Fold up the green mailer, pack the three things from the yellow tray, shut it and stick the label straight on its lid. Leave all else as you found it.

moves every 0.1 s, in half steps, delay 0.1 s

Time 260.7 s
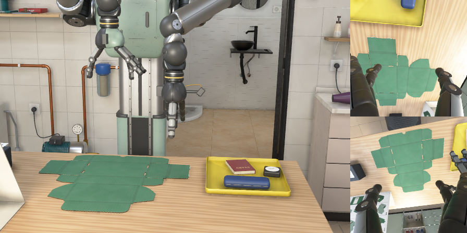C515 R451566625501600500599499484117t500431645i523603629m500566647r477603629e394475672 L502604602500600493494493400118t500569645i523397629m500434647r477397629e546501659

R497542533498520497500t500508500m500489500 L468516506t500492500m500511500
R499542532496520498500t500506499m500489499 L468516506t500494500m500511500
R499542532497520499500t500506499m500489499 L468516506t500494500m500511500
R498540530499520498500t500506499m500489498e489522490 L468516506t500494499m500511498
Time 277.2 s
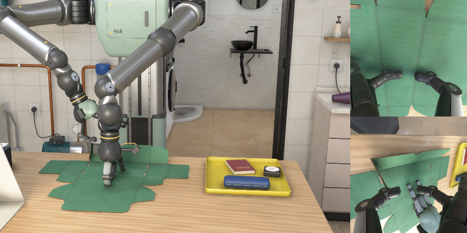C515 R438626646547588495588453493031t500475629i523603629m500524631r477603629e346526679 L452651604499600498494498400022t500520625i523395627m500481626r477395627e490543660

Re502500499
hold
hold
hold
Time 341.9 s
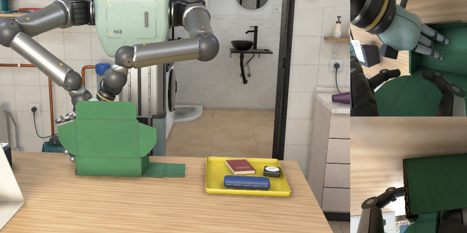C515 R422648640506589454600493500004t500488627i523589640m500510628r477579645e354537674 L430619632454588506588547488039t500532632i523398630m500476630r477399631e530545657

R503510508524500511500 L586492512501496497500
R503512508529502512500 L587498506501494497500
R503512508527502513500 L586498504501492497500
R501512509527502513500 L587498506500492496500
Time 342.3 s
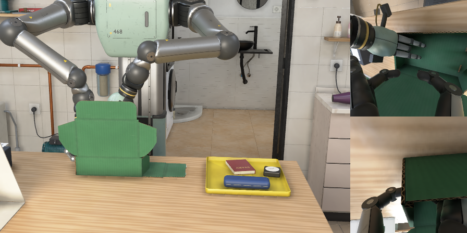C515 R422648640501594467600498498004t500488627i523591639m500510628r477578645e359536672 L448616635454589504588546491032t500526629i523398630m500476630r477399630e548545661

L578498507500494496500
R501512509507500507500 L548498505
L517500504502500499500
R498512508503498508500
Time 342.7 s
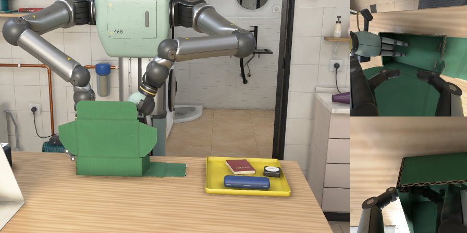C515 R422648640498598478600501496004t500488628i523591639m500510629r477578645e363536670 L464616636456590502590544495032t500526629i523398630m500476630r477399630e560543667

hold
hold
hold
hold
L498500501
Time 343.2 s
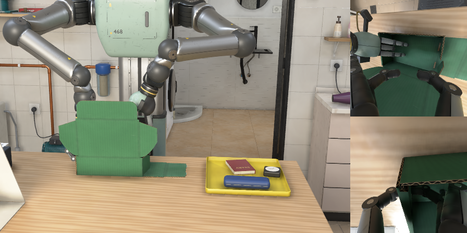C515 R423648640498598478600501496004t500489628i523591639m500510629r477578645e363536669 L464616636457590503590543495032t500526629i523398630m500476630r477399630e560543667

L497500502
hold
hold
hold
L507500500499498498500
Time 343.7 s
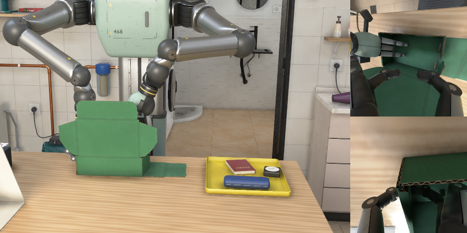C515 R423648640498598478600501496004t500489628i523591639m500510629r477578645e363536669 L464616636457590503590543495032t500526629i523398630m500476630r477399630e560543666

L518500498501494497500
R498514508508498512500 L531500499500496496500
R499518510514498515500 L540500503
R498520511518498517500 L545500504500500496500e527486513
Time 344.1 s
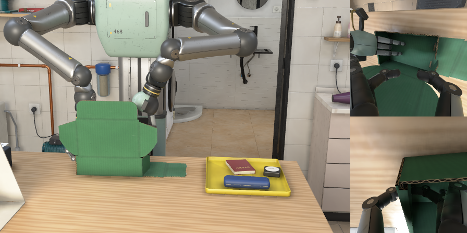C515 R423648640496598481600503496004t500489628i523592638m500511629r477579645e364536669 L468616635459591501591541497032t500526629i523398630m500476630r477399630e562543667

R499524513519498519500 L545500504500500496500
R497526514520498520500 L546500501500500496500
R498530515521496522500 L543502501501500494500
R498532515 L526500500
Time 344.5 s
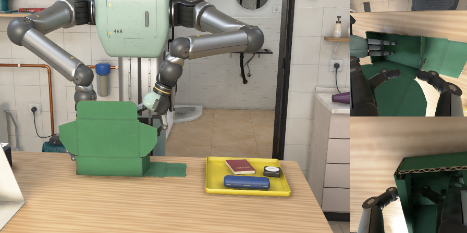C515 R422647641494599491600506494004t500489628i523592638m500511630r477581644e368536667 L478617636462592501592538497032t500526629i523398630m500476630r477399630e568540671

R498532515513494520500
Re568514480
L500500500
hold
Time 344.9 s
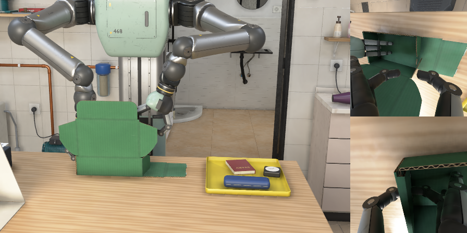C515 R422647641494600493600505494004t500489628i523591638m500511630r477581644e369535667 L480616636463593501593537497032t500526629i523398630m500476630r477399630e570540672

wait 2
L502498499
L503498498
hold
L502500499
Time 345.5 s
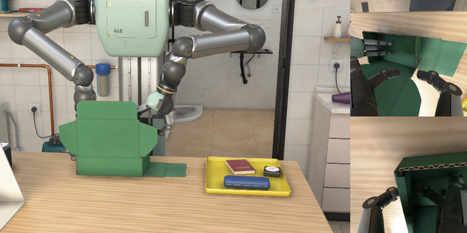C515 R422647641494600493600505494004t500489628i523591638m500511630r477581644e369535667 L481617636463593501593537497032t500526629i523398630m500476630r477399630e570540672

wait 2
L539512499499500491500t500502500m500498500
L576524496500500481500
L588532496499500477500
L584540498499500477500
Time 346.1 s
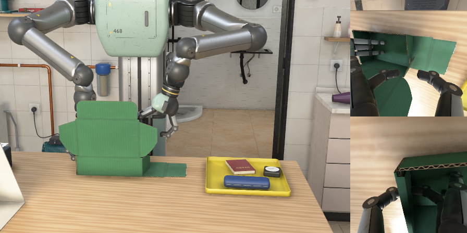C515 R422647641494600493600505494004t500489628i523591638m500511630r477581644e369535667 L489619636469595501595531497034t500527629i523398630m500475630r477399630e572539673

L577552498499500479500
L570562498498500482500
L557576499
L539582499
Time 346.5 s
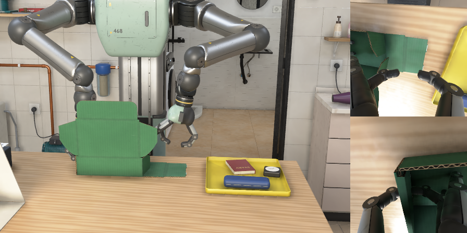C515 R422647641494600493600505494004t500489628i523591638m500511630r477581644e369535667 L506630635484599500599516497035t500527629i523398630m500474630r477399630e574540676

L525576498501500502500e496526505
L512564500e493520500
L503546501
L500530500
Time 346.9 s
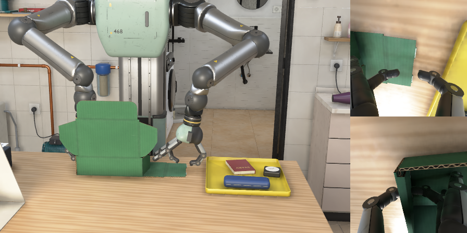C515 R422647641494600493600505494004t500489628i523591638m500511630r477581644e369535667 L512647635484599501599516497035t500527629i523398630m500474630r477399630e574546677

L500516500
hold
hold
R498534515 L487502501t500499501m500501500r500499499
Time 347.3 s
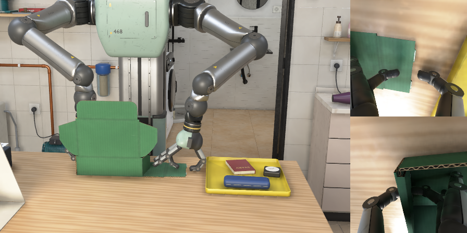C515 R422647641494600493600505494004t500489628i523591638m500511630r477581644e369535667 L512650635485599501599515497035t500527628i523398630m500474630r477399630e573547677

L475502502t500497500i500501501m500505499r500500499
L471502502t500495499i500504503m500508497r500503503
L475500502t500494498i500508506m500510496r500506505
L479494501t500499501i500498498m500498501r500496496
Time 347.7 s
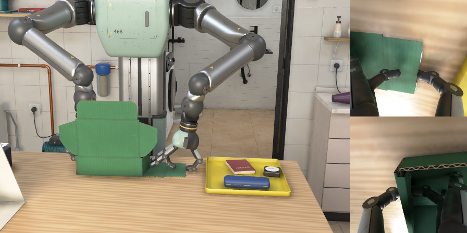C515 R422647641494600493600505494004t500489628i523591638m500511629r477581644e369535667 L509650635485599501599515497030t500526628i523399631m500478630r477401633e571548676

L482486502499500503500r500495496
L481476500
L481468500t500494499i500498498
L473460503t500492498
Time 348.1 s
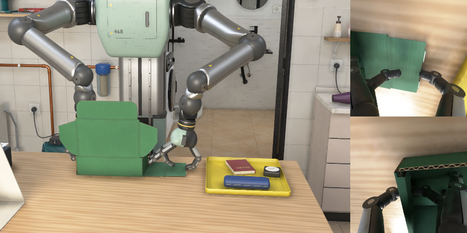C515 R422647641495600493600505494004t500489628i523591638m500511629r477581644e368535667 L507648635485599500599515497036t500531631i523398630m500477630r477399630e571548676

L465456501t500490496r500499499
L452460502500500504500t500487495
L444470502t500486495
L453486501502502506500t500484495
